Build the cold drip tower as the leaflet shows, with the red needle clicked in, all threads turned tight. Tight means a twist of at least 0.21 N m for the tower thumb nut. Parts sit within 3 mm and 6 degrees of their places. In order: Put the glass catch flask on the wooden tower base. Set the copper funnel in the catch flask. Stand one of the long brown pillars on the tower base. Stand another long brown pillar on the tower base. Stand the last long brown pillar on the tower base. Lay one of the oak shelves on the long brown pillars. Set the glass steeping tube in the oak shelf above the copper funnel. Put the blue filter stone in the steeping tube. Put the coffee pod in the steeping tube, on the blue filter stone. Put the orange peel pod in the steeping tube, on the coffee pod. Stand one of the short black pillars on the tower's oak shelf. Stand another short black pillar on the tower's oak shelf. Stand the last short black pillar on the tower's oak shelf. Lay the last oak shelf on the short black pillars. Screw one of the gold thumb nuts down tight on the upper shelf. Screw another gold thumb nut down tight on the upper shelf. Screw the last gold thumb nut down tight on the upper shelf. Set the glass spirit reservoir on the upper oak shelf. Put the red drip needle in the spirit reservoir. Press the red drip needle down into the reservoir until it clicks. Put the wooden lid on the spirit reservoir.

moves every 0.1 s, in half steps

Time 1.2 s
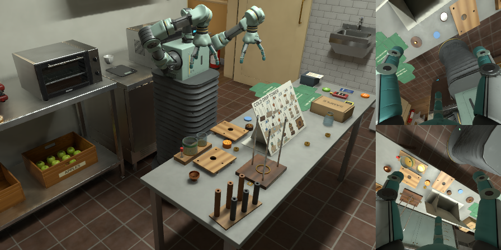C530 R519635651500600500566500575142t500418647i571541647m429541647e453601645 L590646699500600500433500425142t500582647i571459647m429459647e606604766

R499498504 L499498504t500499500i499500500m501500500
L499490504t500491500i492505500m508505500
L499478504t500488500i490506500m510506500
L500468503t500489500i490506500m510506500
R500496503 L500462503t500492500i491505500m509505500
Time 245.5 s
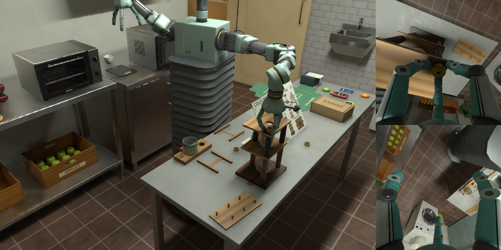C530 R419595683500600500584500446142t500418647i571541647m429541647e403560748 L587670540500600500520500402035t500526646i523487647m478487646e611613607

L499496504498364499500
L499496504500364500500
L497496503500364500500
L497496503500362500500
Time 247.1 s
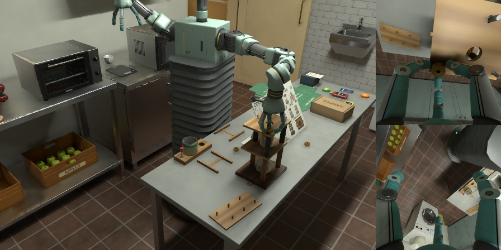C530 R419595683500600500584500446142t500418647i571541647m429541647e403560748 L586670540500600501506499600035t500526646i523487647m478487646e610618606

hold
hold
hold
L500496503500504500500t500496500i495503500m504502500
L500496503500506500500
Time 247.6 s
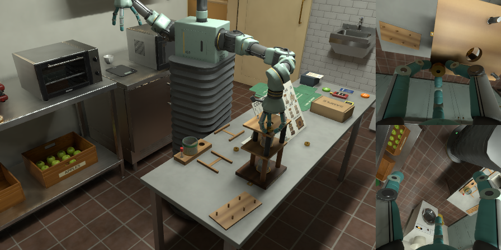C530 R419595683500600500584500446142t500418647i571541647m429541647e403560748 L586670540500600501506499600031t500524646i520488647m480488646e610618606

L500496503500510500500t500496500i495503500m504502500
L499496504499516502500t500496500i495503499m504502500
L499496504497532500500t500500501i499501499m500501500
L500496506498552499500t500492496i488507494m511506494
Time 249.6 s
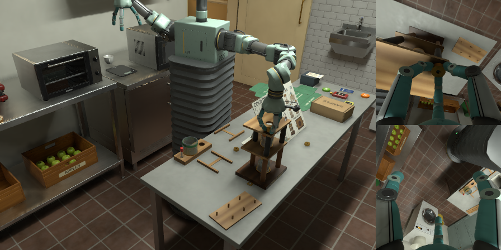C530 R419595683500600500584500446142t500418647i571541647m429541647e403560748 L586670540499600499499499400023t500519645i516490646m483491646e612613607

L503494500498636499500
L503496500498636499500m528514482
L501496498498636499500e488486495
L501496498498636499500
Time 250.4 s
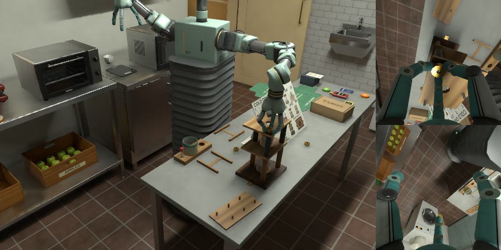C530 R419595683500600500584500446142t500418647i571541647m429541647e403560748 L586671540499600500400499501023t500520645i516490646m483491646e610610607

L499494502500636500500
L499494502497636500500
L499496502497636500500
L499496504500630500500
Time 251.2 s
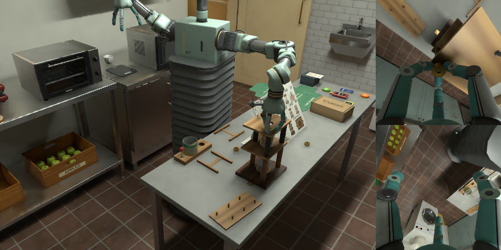C530 R419595683500600500584500446142t500418647i571541647m429541647e403560748 L586671540500600501455499589023t500520645i517490646m483491646e610609607

hold
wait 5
L497494503500498500500t500489495i486509492m515507492
L497494503500494500500t500501500i499500500m501500500
L497494503500474500500t500501500i501499500m499499500
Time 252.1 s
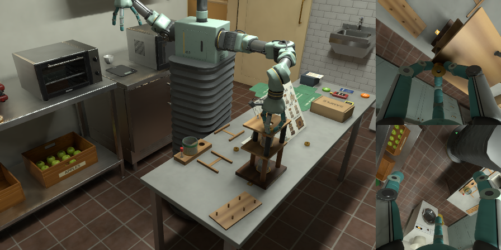C530 R419595683500600500584500446142t500418647i571541647m429541647e403560748 L586670540500600501453499588026t500522646i518490646m482490646e610609607

L497494503500450500500t500502500i502499500m498499500
L500496503500418500500t500502500i502499500m498499500
L500496503500392500500i502499500
L502496504500374500500
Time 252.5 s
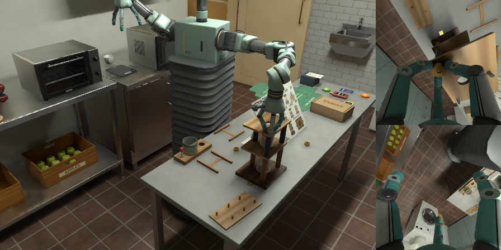C530 R419595683500600500584500446142t500418647i571541647m429541647e403560748 L586670540499600501418499557031t500524646i520489646m480488647e610609606

L502496504500366500500m500501499
L502496504500362500500t500499500
L500496503500362500500
L500496503500362500500
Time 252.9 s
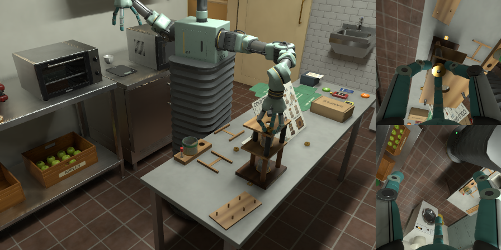C530 R419595683500600500584500446142t500418647i571541647m429541647e403560748 L586670540499600500402499481030t500523646i520489646m480488646e610610607

L500498503500364500500
L502496504500364500500
L500496506500364500500
L500496506500362500500e497500497
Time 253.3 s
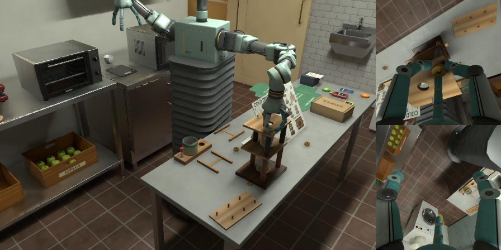C530 R419595683500600500584500446142t500418647i571541647m429541647e403560748 L587670540499600500444499417031t500523646i520489646m479488646e611612607

L499496504500362500500
L499496504500362500500
L499496504500362500500
L499496504500362500500
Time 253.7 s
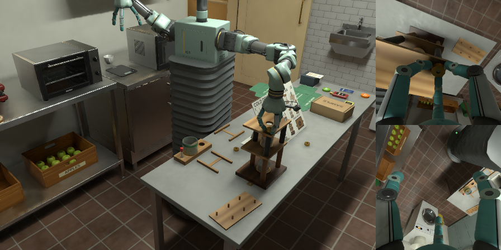C530 R419595683500600500584500446142t500418647i571541647m429541647e403560748 L587670540499600499520499402030t500523646i520489646m479488646e611612607

L499496504500364500500
L500496503500364500500
L500498503500364500500t500501500i501499500m499499500
L499498504500362500500
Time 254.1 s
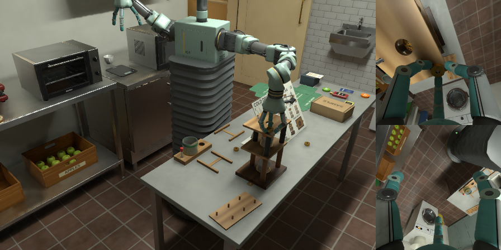C530 R419595683500600500584500446142t500418647i571541647m429541647e403560748 L587670540500600499584500445031t500523646i521488646m479488646e611614607

L499496504500362500500t500501500i501499500
L499496504502362501500t500502500i501499500m499499501
L499496504502362501500
L497496503499364502500t500502501
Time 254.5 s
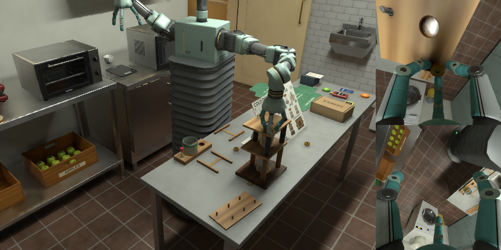C530 R419595683500600500584500446142t500418647i571541647m429541647e403560748 L587670540500600500598500521035t500525646i522487646m478487647e611615607

L497496503500364500500i501500500
L499496504500364500500
L500496503500362500500
L499496504499362502500
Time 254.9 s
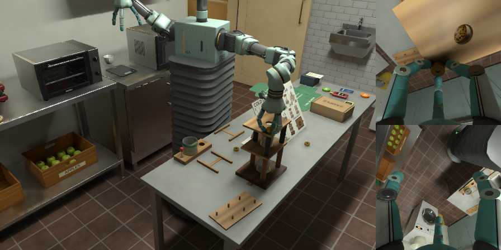C530 R419595683500600500584500446142t500418647i571541647m429541647e403560748 L587670540500600500554500584036t500526647i522487646m478487647e611617606

L500496503499370502500
L499496504499408502500
L500496503500450500500
hold
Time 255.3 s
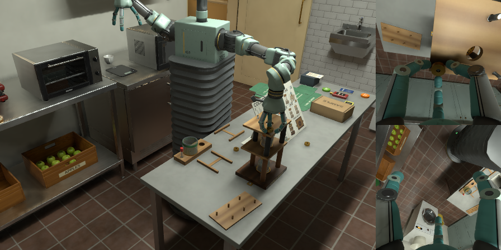C530 R419595683500600500584500446142t500418647i571541647m429541647e403560748 L587670540500600499507501600036t500526647i523487646m478487647e611619607

L499498504500494500500
hold
L499496504
hold
L500496503500502500500t500494500i496502500m504503500
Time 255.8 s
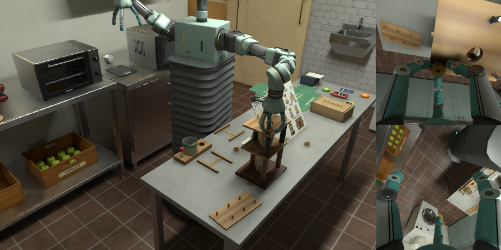C530 R419595683500600500584500446142t500418647i571541647m429541647e403560748 L587670540500600499505501600036t500526647i522487646m478487647e611619606

L500496503500504500500
L499496504500508500500t500494500i496502500m504503500
L499496504500512500500t500499500i496502500m505503500
L500496503500524500500i500500499m505502500
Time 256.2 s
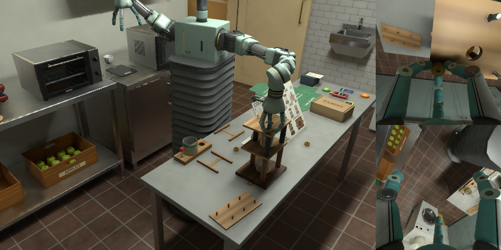C530 R419595683500600500584500446142t500418647i571541647m429541647e403560748 L587670540500600500510500599027t500522647i519488647m482490647e611618606

L500496503500542500500t500494498i495503498m505503498
L500498503500568500500t500485494i484510492m514508492
L497498503500596500500t500480490i478514487m520511487
L497496503500618500500m520510488
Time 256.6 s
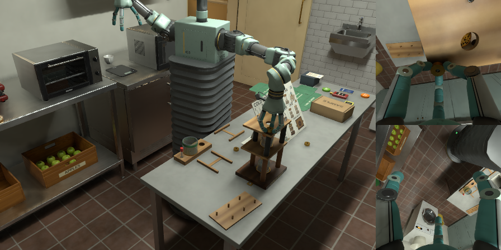C530 R419595683500600500584500446142t500418647i571541647m429541647e403560748 L587670540500600500549500587023t500519647i517488646m484492646e611618606

L497496503500630500500t500483492i480515488m520509489
L497496503500636500500i481516488m520508489
L499496504500636500500
L499496504499636502500
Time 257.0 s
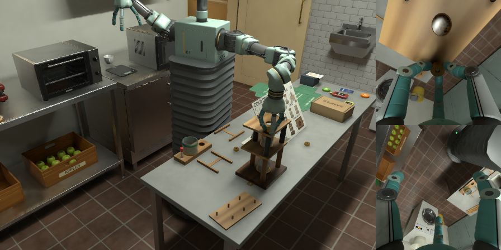C530 R419595683500600500584500446142t500418647i571541647m429541647e403560748 L587670540500600500596500528023t500519646i518488646m484492646e611616606

L499496504500636500500
L500496506500636500500t500481490i478518485m523509486
L500496506500636500500t500482491i480518486m521509487e493484499
L500496506500636500500t500480489i477519484m524510485
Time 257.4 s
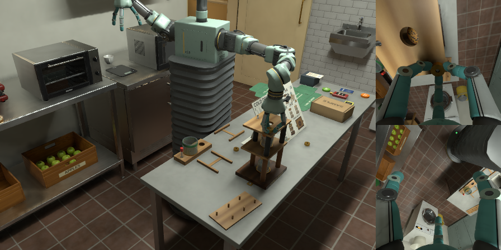C530 R419595683500600500584500446142t500418647i571541647m429541647e403560748 L586670539500600501588501452023t500519646i518488646m484492646e610615606

L502496504500636500500t500478488i475521482m526511483
L503496505500636500500t500477487i473521480m527512482
L503496505499636502500
L503496505497636500500t500477488
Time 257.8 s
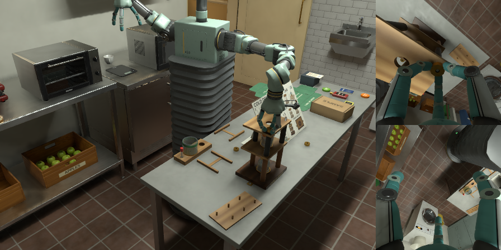C530 R419595683500600500584500446142t500418647i571541647m429541647e403560748 L586671540500600501528501404023t500519646i518488646m484492646e610613606

L505494504497634500500i474522481
L505496504498634499500
L503496503500636500500
L504496501500636500500
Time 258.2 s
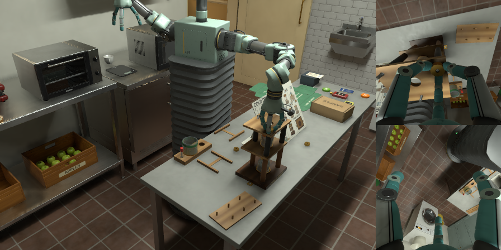C530 R419595684500600500584500446142t500418647i571541647m429541647e403560748 L586671540500600501452501412023t500519646i518488646m484492646e610612606

L504496501500636500500m528511482
L504496501498636499500
L504496501498636499500
L506496500497636500500
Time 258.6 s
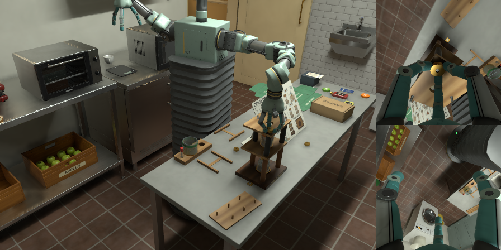C530 R419595684500600500584500446142t500418647i571541647m429541647e403560748 L586671541501600500404501472023t500519646i518488646m485491646e610611607

L504496498499636502500
L504496498500636500500
L501496498500636500500i474523480m528511482
L501496498498636499500
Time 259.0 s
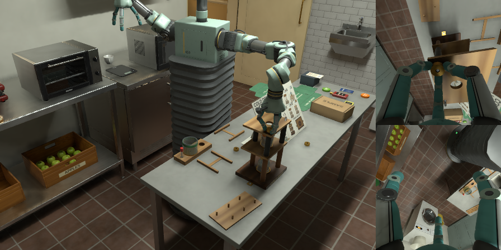C530 R419595684500600500584500446142t500418647i571541647m429541647e403560748 L587671541500600500412500547023t500519646i518489646m485491646e611610607

L501496498499636502500
L498496499500614500500
L498496499500572500500
hold
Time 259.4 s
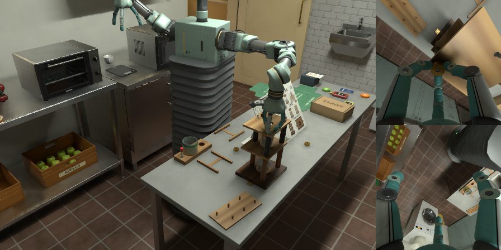C530 R419595683500600500584500446142t500418647i571541647m429541647e403560748 L587671540500600500453500588022t500519647i519490646m486491646e611609607

hold
Li473521480m526510483
hold
Lt500482491i478516487m520508488
L497494500498498499500t500494498i492506497m507503497
L496496502498492499500t500501500i501500500m499500500
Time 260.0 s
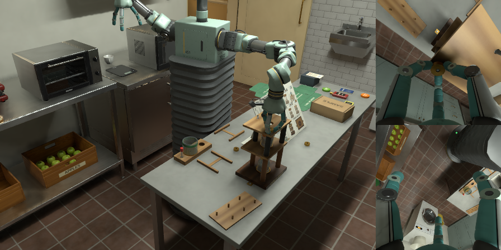C530 R419595683500600500584500446142t500418647i571541647m429541647e403560748 L587670540500600500455500589024t500521647i519489647m484491646e611609607

L496496502498474499500t500502500i502499500m499499500
L496496502499450502500t500502499i503499499m498498499
L499496502499416502500t500503499i504498500m498498499
L500496503499388502500i502499500
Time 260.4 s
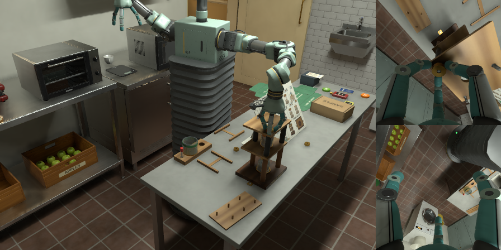C530 R419595683500600500584500446142t500418647i571541647m429541647e403560748 L586670540500600499429500570032t500524646i523488646m481488646e611609607

L499496504500372500500t500502500
L500496506500366500500
L499496504500364500500
L500496503500362500500m498499500e491500495
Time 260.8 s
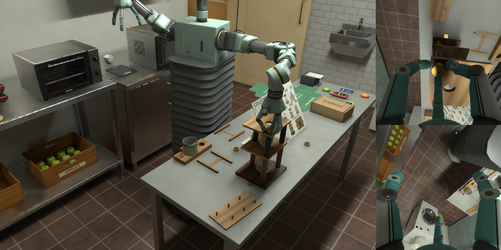C530 R419595683500600500584500446142t500418647i571541647m429541647e403560748 L586670540500600500400500501033t500525646i523488646m480488646e611610607

L500496503500362500500
L499496502500364500500
L499496504500364500500m499500501
L499498504500364500500m499500501
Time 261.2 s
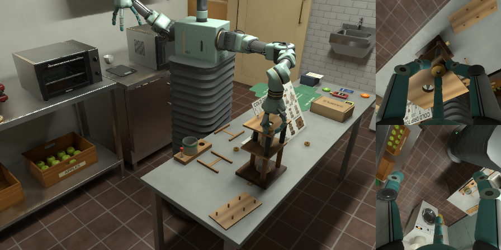C530 R419595683500600500584500446142t500418647i571541647m429541647e403560748 L586670540500600500429500430035t500525646i523488646m478487646e610611606

L499496504500362500500
L500496503500362500500
L500496503500362500500
L499496504500362500500
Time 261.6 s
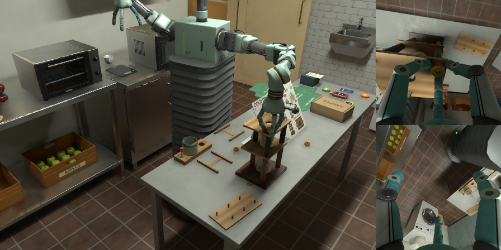C530 R419595683500600500584500446142t500418647i571541647m429541647e403560748 L587670540500600500500500400035t500525646i523488646m478487647e610612606

L499496504498364499500i500499500
L499496504500364500500
L499496504500364500500
L500496503500362500500
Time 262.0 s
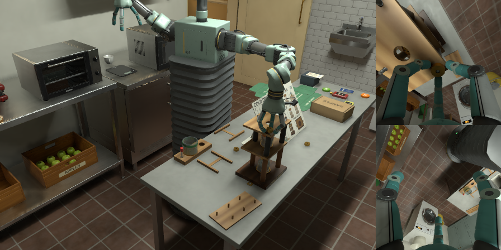C530 R419595683500600500584500446142t500418647i571541647m429541647e403560748 L587670540500600500571500430035t500525646i523487646m478487647e611614606

L500496503500362500500
L500498503500362500500
L499496504500362500500
L499496504500364500500
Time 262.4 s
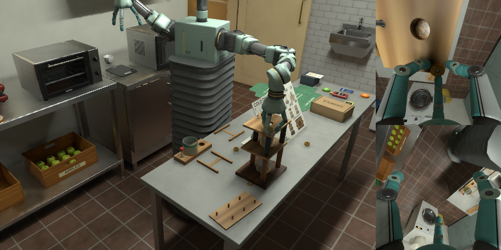C530 R419595683500600500584500446142t500418647i571541647m429541647e403560748 L587670540500600500600500502035t500525646i523487646m478487647e611615606

L499496504500364500500
L499498504500364500500
L499496504500362500500
L499496504500362500500
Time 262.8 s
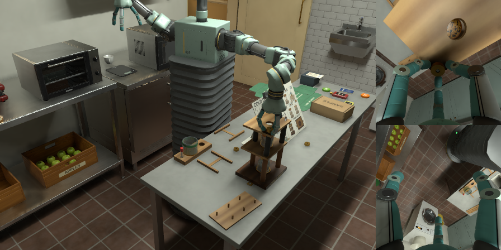C530 R419595683500600500584500446142t500418647i571541647m429541647e403560748 L587670540500600500569500572035t500525646i523487646m478487647e611617606

L499496504500362500500e491504495
L500496503500370500500
L500496503500408500500
L499496504500450500500
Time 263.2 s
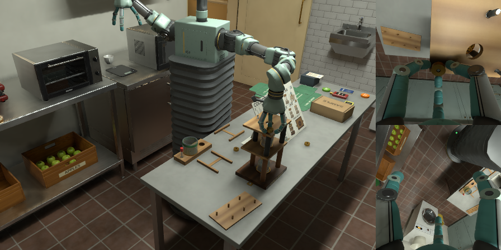C530 R419595683500600500584500446142t500418647i571541647m429541647e403560748 L587670540500600500510500600035t500525646i523487646m478487647e611618606

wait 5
L500498503
hold
L500498503
hold
hold
L499498504500502500500t500496500i496502500m504502500
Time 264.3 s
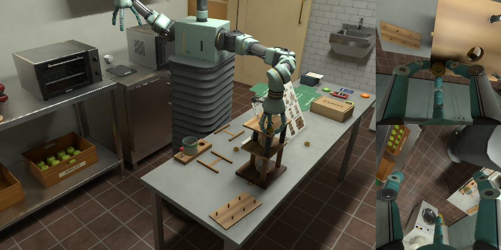C530 R419595683500600500584500446142t500418647i571541647m429541647e403560748 L587671540500600500506500600035t500525646i523487646m478487647e611618606

L499498504500504500500
L499496504500508500500t500495500i496502500m504502500
L500496503498516499500t500501500i496502500m504503500
L500496503498532499500t500501500i501500500m504503500
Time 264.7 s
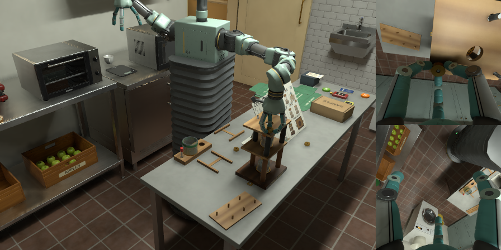C530 R419595683500600500584500446142t500418647i571541647m429541647e403560748 L587671540500600500510500600028t500522647i519488647m482490647e611618606

L500496503500554500500t500498500i500501500m501500500
L499496504500584500500t500489496i489507494m511506494
L497496503500608500500t500481492i478513488m521511487
L497496503500626500500t500483492i479513488
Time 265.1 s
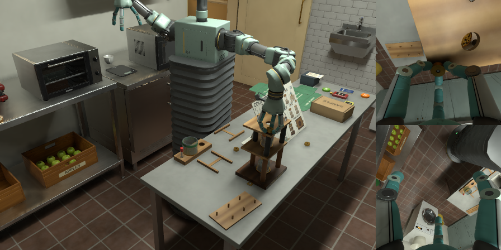C530 R419595683500600500584500446142t500418647i571541647m429541647e403560748 L587671540500600500549500587024t500520646i518488646m484492646e611617606

L499496504500632500500
L499494504500636500500t500484492i480514488m521510488
L499496504500636500500t500483492m522511487
L499496504500636500500i479515487
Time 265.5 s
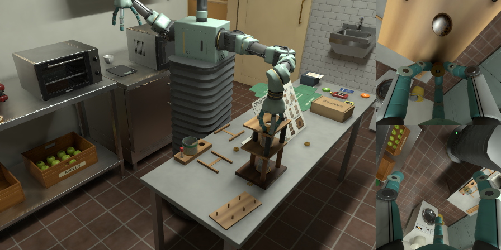C530 R419595683500600500584500446142t500418647i571541647m429541647e403560748 L586671540500600500596500528023t500520646i517488646m484492646e611616606

L499494504500636500500t500483491m523511486
L499494504498636499500t500482491i479516486
L500494506498636499500t500481490i477517485m525512484
L500494506498636499500i476517484m525513484
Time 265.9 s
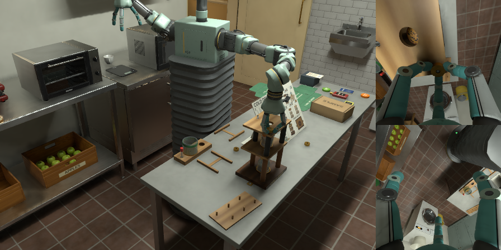C530 R419595683500600500584500446142t500418647i571541647m429541647e403560748 L586671540501600500588499452023t500519646i517488646m484492646e611615606

L502496504500636500500t500480490m526513483
L502494504500636500500t500479488i474518482m528514481
L502494504500636500500
L502496504498636499500i475519482
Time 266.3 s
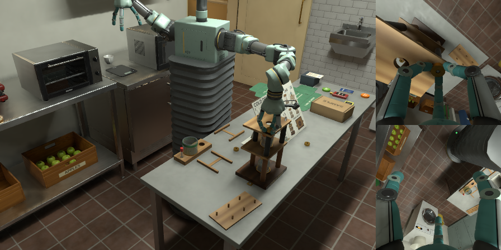C530 R419595683500600500584500446142t500418647i571541647m429541647e403560748 L586671540500600500528500404023t500519646i517488646m484492646e611613607

L502496504498636499500
L502494504498636499500
L503494503500636500500
L503494503500636500500
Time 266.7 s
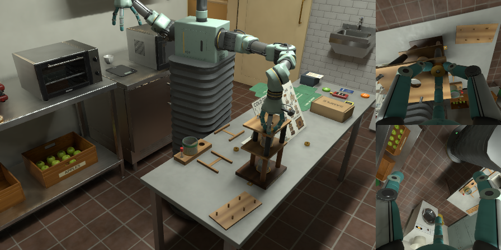C530 R419595683500600500584500446142t500418647i571541647m429541647e403560748 L586671540500600499452499412023t500519646i517488646m484492646e612612607

L503494503500636500500
L503496503498636499500
L503496503498636499500
L502494501498636499500
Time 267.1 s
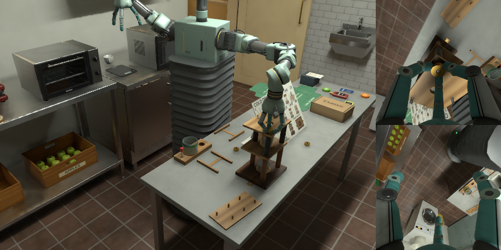C530 R419595683500600500584500446142t500418647i571541647m429541647e403560748 L586671540500600499404500472023t500520646i517488646m484492646e612611607

L502494501500636500500e488486495
L502496501500636500500m528512481
L502494501500636500500
L502494501498636499500
